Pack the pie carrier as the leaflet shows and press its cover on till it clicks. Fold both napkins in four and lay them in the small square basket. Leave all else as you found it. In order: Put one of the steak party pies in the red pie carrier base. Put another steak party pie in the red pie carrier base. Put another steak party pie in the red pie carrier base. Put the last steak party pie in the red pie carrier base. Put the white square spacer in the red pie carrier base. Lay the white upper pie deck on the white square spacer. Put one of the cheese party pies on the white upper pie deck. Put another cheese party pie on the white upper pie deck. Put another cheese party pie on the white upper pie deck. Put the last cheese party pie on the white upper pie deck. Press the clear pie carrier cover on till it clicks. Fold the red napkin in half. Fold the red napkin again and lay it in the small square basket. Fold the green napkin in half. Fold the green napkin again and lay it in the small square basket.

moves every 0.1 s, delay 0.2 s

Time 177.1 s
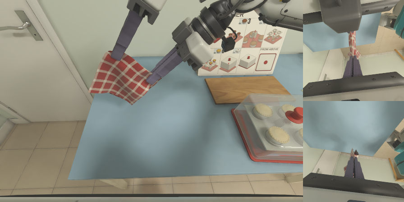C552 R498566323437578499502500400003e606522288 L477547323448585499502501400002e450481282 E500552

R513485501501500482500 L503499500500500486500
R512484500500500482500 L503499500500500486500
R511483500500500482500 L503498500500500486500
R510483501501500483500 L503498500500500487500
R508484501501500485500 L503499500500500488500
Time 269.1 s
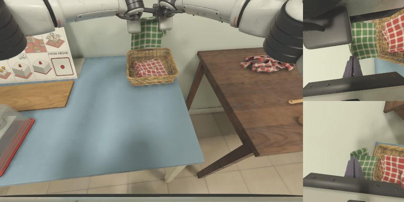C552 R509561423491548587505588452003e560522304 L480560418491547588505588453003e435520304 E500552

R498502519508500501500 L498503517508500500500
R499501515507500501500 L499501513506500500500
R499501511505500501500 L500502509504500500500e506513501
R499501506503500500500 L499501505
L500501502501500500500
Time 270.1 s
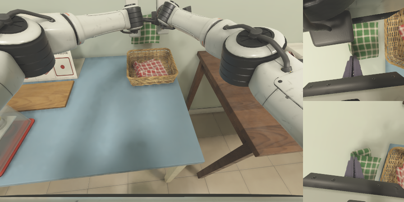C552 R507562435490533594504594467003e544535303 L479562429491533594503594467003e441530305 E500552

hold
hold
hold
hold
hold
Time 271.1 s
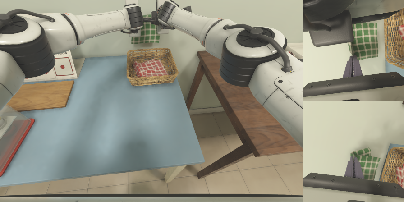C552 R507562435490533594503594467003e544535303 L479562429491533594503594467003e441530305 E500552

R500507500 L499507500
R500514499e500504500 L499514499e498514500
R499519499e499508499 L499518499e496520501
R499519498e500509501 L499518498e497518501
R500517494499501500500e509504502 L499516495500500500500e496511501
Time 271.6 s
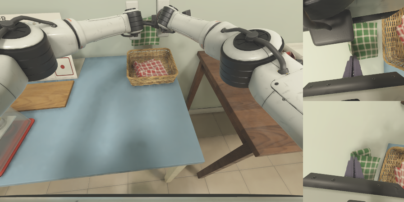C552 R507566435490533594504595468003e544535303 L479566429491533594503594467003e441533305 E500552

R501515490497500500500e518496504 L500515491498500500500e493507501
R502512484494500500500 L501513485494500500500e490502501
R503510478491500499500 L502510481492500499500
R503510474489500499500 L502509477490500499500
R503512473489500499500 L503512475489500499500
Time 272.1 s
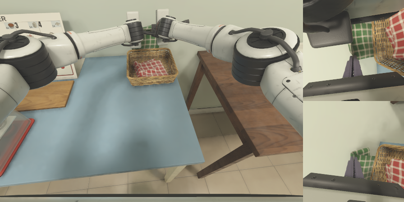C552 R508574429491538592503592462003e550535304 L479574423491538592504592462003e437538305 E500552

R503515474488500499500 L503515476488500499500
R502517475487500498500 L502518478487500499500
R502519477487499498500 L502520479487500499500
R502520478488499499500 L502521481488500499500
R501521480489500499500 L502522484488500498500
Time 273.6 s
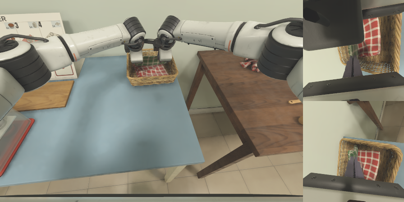C552 R510600401493579561508562422003e563532305 L481599399494579561508562422003e432541304 E500552

hold
L500500500
R501501499 L500501499499500500500
R501505496498500499500 L501505495497500500500
R501509492495500499500 L501509491496500499500
R501512488493500499500 L501512489494500499500
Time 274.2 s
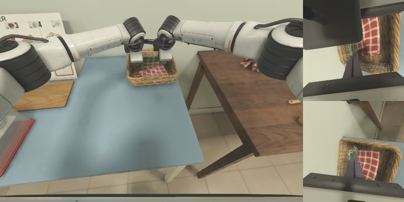C552 R510600401493579561508561421003e564532305 L481600398494579561508561421003e432541304 E500552

R501513486493500500500e500500500 L501513487493500499500
R502513486493500500500 L502512486493500499500
R502511487493500499500 L501510487493500500500
R501509489493500499500 L501509489493500500500
R500506490494500499500 L501507490494500499500
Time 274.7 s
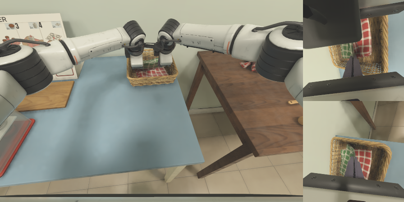C552 R511606395494585552509552415003e563534305 L482606392495585552509553415003e432543304 E500552

R501505492496500499500 L501505491496500499500
R501504494497500500500 L500504494497500500500
R501502497 L500502497498500500500
hold
hold
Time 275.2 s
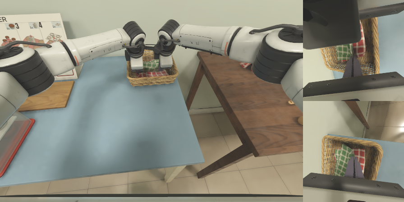C552 R512610390495590544509544411003e563535305 L482610387496590544509544411003e433544304 E500552

R500500500 L500500500
R500503498 L500501500
R500507497 L500501499
R501508497 L500501499
R501507497 L500501499
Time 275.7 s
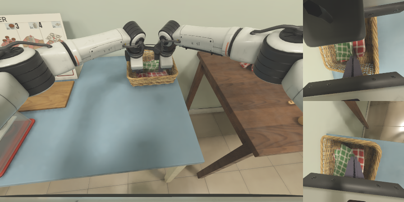C552 R512611390495590543509544411003e563535305 L482610387496590544509544411003e433544304 E500552

hold
R500502499
hold
L500500500
hold
R500500500500500500523 L500500500500500500523
R500499500
L500499500
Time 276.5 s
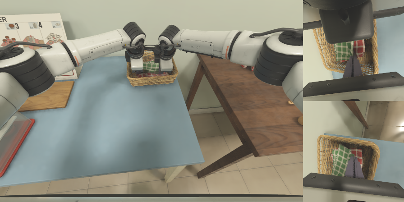C552 R512613389495590544509544411003e564536305 L482610387496590544509544411003e432544304 E500552

hold
hold
hold
hold
R500499500
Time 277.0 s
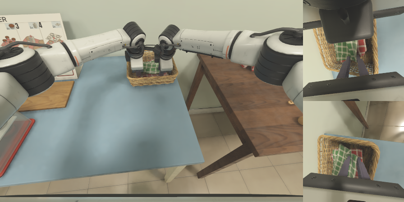C552 R512613389495590544509544411026e564536305 L482610387496590544509544411026e432544304 E500552

L500499500
R500498499 L500498499
R500496498 L500496498
R501492496 L500492496
R500488494 L501489495
R501484494 L501486494
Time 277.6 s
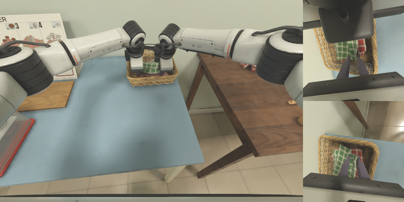C552 R512612388495590544509544411026e565535305 L482609386496590544509544411026e432543304 E500552

R501483493 L501485493
R501483494 L500485493
R500483495 L501485494e496490500
R500482495 L501483495e498488501
R500480496 L500482495
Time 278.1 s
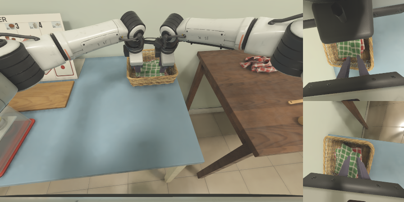C552 R512603385495590544509544411026e569530304 L483601383496590544509544411026e429540304 E500552

R501479497 L500482496
R501479499e501485498 L500482497
R500483499e498487499 L501485497
R500485499e498492500 L501488497
R500488499 L500490498
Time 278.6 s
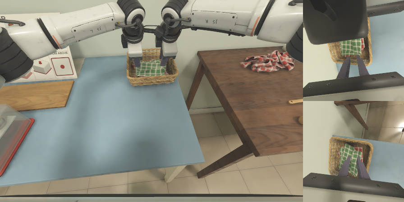C552 R513591383495590544509544411026e571523303 L483591380496590544509544411026e427534304 E500552

R500492499 L500492499
R500496499 L500496500
hold
hold
R502501508502500500491 L497495495499500500510
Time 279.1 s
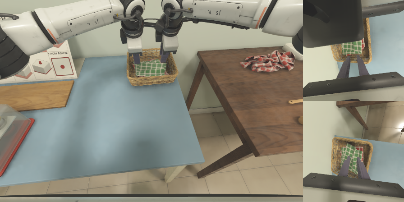C552 R512587382495590544509544411026e571520303 L483587380496590544509544411026e427531304 E500552

R505502516504500500481 L492490489498500500528
R506504521506500500500 L488485484498500500500
R506505524507501501485 L485482480497500500540
R505506523506504503500 L482479475496500500539
R504506521504507506500 L479478471496500499534
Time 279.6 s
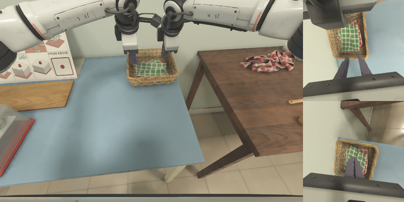C552 R514588390495587549509550414000e570522303 L479582374496591542509542410047e423529303 E500552

R503507519503510508500 L476479468495501499500
R502507518503512509500 L474481467494501500514
R501508518503513509500 L473482466494501501500
R502508518503512508500 L472484466495501500511
R501508516503510507500 L473486468495501500500
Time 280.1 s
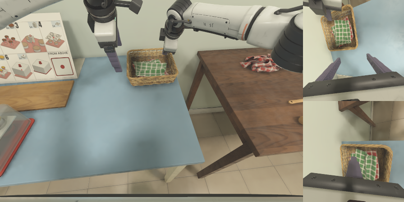C552 R516592401493583556487555417000e568527304 L467570358497594534508535407106e408524298 E500552

R501506514502509506500 L476487471495501500508
R501505511502508506500 L481489475496501500500
R501504510502506505500 L484491480496501501503
R501503507501504503500 L488494485497500501500
R500503505501503502500 L492496490498500500500
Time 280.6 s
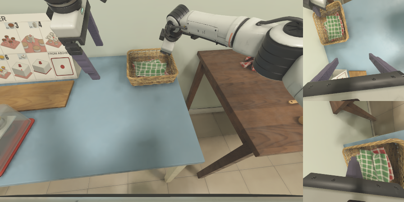C552 R517595408494580560466555424000e562532305 L454563343498596528506528404128e394522289 E500552

R500501503501502501500 L495498495
R500500501 L499499498
hold
hold
hold
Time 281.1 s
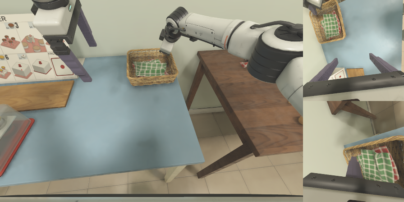C552 R517596410494579561462555426000e560534305 L451562339498597526506526404128e391522287 E500552

R500505500e499504500 L500505500e500502499
R500513500e499513500 L500513500e500510499
R500521500e499521500 L500521501e500520500
R500525500e499524500 L500525501e500524500
R500525500e499524500 L500525500e499524500
R500522500e500521500 L500521500e499521500
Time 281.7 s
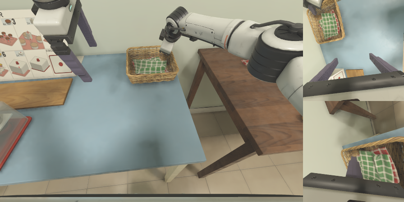C552 R517596410494579561462555426000e560534305 L451562339497597526506526404128e391521287 E500552

R500515500e500516500 L500515500e500516500
R500507500e500509500 L500507500e501509500
hold
hold
hold
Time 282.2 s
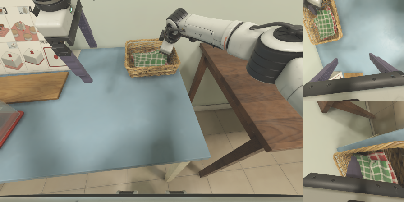C552 R517597410494579561462555426000e560534305 L451562339498597526506526404128e391521287 E500552

hold
R500504501
R500507502
R500508502
R500507502
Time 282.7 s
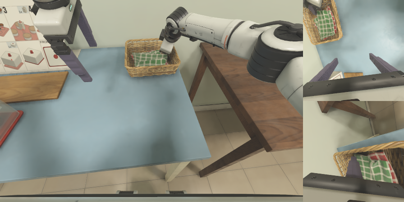C552 R517597410494579561462555426000e559534305 L451562339497597526506526404128e391521287 E500552

R500506502
R500505502
hold
R500503500
hold
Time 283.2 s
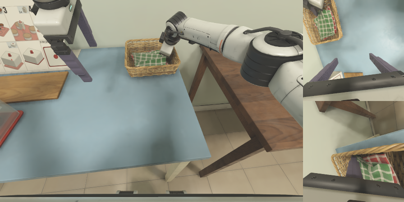C552 R517600412494579562462555426000e557537305 L451562339497597526506526404128e391521287 E500552

R500503500499500501500
hold
hold
R500502501
R499502502500500499500
R498502504501500500500
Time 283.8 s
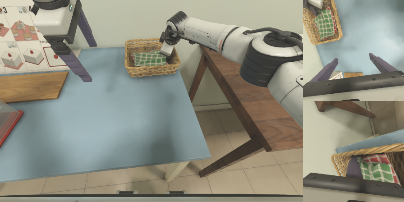C552 R517600412493579561461554426000e557537305 L451562339498597526506526404128e391521287 E500552

R498502506502500500500
R499502507502500500500
R498502506502500500500
R498502505502500500500
R499502504502500500500
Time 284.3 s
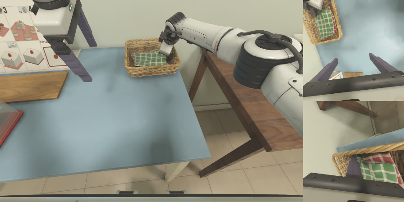C552 R517600414493577563462556427000e553538304 L451562339497597526506526404128e391521287 E500552

hold
R500502501
hold
hold
R500502502501500500500
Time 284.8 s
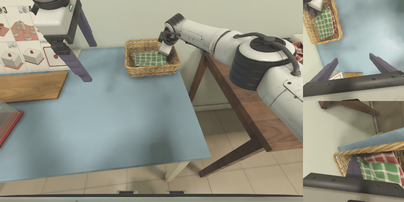C552 R516599416493576565461558428000e552539304 L451562339497597526506526404128e391521287 E500552

R499502504
R498502505502500500500
R498502506503500500500
R498502506503500500500
R498502505502500500500
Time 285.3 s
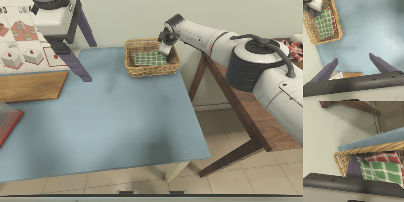C552 R516599417493574567461559430000e550540304 L451562339498597526506526404128e391521287 E500552

R498502504502500500500
R498502504502500501500
hold
R499501501
R499498500
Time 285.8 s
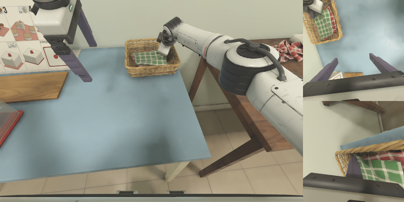C552 R514599420493571570461563432000e547542303 L451562339497597526506526404128e391521287 E500552

R500495498
R501490497499500499500
R500487496498500499500
R499485495498500500500
R500484494498500500500
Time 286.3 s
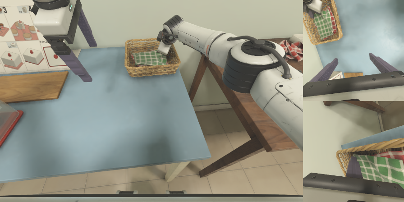C552 R514597419493571570461562432000e548540304 L451562339497597526506526404128e391521287 E500552

R500486494498500500500
R499488495498500500500
R499494497498500500500
hold
hold
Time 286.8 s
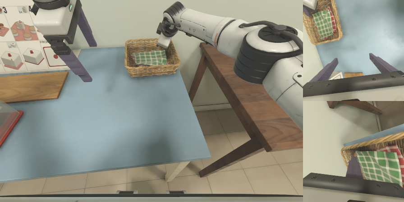C552 R514589417493574567461560430000e552534304 L451562339498597526506526404128e391521287 E500552

hold
R500494494499499499510
R500487488497498498509
R501480483496498497500
R499477479495497497507
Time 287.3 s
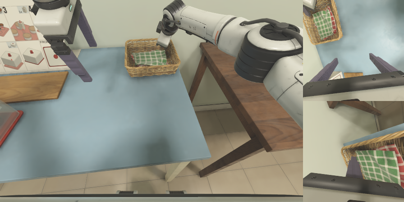C552 R514588415493575566462559429000e553533304 L451562339498597526506526404128e391521287 E500552

R500474473494496497500
R501473468493496497530
R502473463492496497500
R503475460491496496535
R504478457491496496500
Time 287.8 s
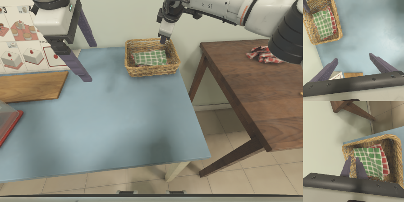C552 R514575403494581558470554422029e564521303 L451562339498597526506526404128e391521287 E500552

R505480455491496497528
R507484453491497498500
R507487453490498498524e519484490
R507490455490498498500e516485490
R507492458491498498513
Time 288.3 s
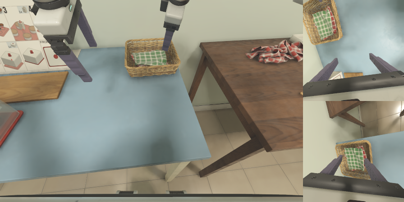C552 R516564379495589546478544413089e576510299 L451562339498597526506526404128e391521287 E500552

R507494464493498499500
R505495471494499499506
R504497478495499499500
R502497485
R501499492498500500500
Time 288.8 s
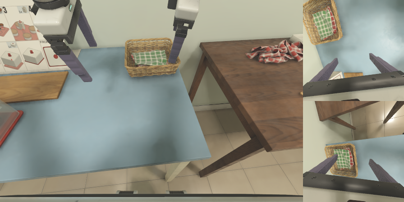C552 R520559358496594533482532407128e584505294 L451562339498597526506526404128e391521287 E500552

R500500498
hold
hold
hold
hold
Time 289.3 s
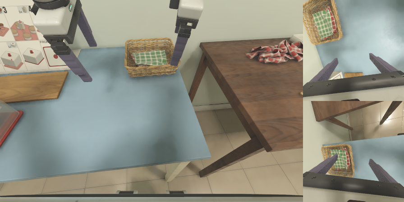C552 R520558354497595531483530406128e586504293 L451562339498597526506526404128e391521287 E500552

hold
hold
hold
hold
hold
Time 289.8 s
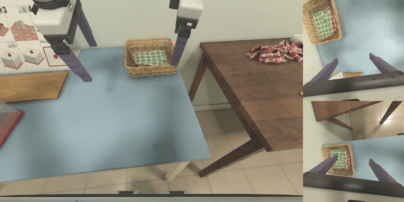C552 R520558354497595530483529406128e586504293 L451562339498597526506526404128e391521287 E500552

hold
hold
